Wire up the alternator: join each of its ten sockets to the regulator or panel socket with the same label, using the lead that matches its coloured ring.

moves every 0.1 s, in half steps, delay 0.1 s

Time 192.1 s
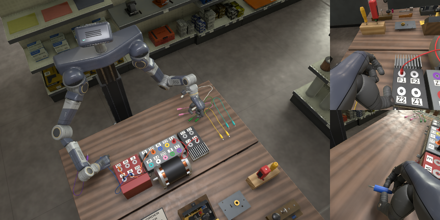C557 R375881396477591534582500557002t518534606i519557608m506544565r490540558l479540553e318827420 L525848453474589463419500559014t517474607i517432608m506457574r490460566l479461559e477855530

R519374505486526490500t501507496i501493496m500501498l500501499e459480512
R525376507484524490500t501508496i502492496r499501499e469476506
R533380507482522490500t501509495i502491495l500501499e479474497
R544386508479520491500t501511494i502490494r500501499e490470487
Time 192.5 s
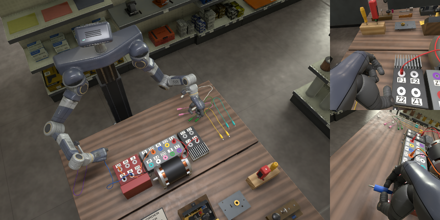C557 R380854396489596526591499540002t518534606i519557608m506545563r490541557l478541551e311822421 L525848453474589463419500559014t517474607i517432608m506457574r490460566l479461559e477855530

R554390509476518489500i502489493r500501499e501464480
R566396511476516489500i502489494e512460472
R575402514477514491500r500501499e523454464
R581406515475514491500e535448459
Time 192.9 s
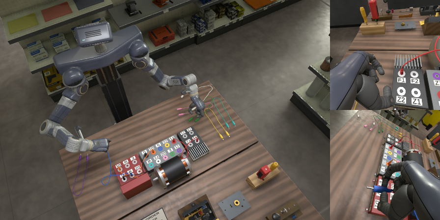C557 R394831397498600509596499528001t517534606i526555607m506545563r490542556l478542551e312813415 L525848453474589463419500559014t517474607i517432608m506457574r490460566l479461559e477855530

R585410512475512491500e541442458
R585412512473512492500t504512493e549434459
R585412514471510492500e557428462
R587416516471510492500e564424467
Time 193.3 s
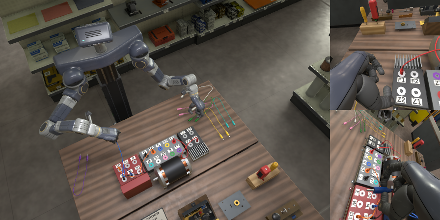C557 R412811399503599489598499520000t517535606i525555607m506545563r490543556l478542551e323798406 L525848453474589463419500559014t517474607i517432608m506457574r490460566l479461559e477855530

R593422515471510492500t504510494e573420472
R600454518471508492500t504511494i495490494e580434481
R607498525471506494500t505512493i496489493e583460486
R597544527471506494500e572486492
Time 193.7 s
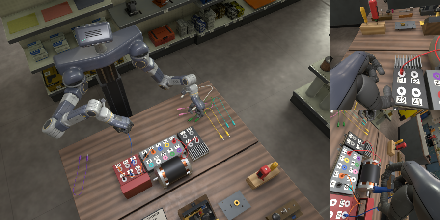C557 R434798401507594467599498514001t518534606i523556607m506545563r490543556l478542551e340784402 L525848453474589463419500559014t517474607i517432608m506457574r490460566l479461559e477855530

R579582527469506494500i499489494
R564604527469506494500t501512494i502491495
R558610528469506494500
R556614526469504494500
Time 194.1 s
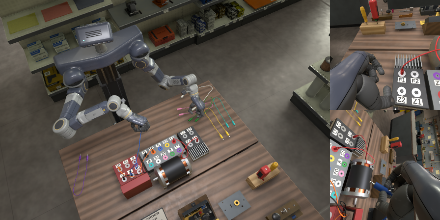C557 R452815406508584447600497509001t521535606i519556608m506545563r490543556l478542551e354789401 L525848453474589463419500559014t517474607i517432608m506457574r490460566l479461559e477855530

R556616526469504496500
R550618523469504496500e573556518
R543622520469504496500e568562525
R530626514469504496500e557574530
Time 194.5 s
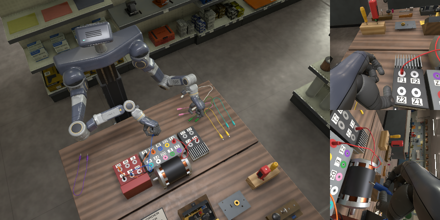C557 R466842411508568427600495506001t521535606i519557608m506545563r490543556l478542551e370800405 L525848453474589463419500559014t517474607i517432608m506457574r490460566l479461559e477855530

R515630508469504498500e545578534
R503620504471502498500e531570532
R496602501478502499500t500511495i502489494e520558529
R496578499488500500500t500510495i502490494e511542523
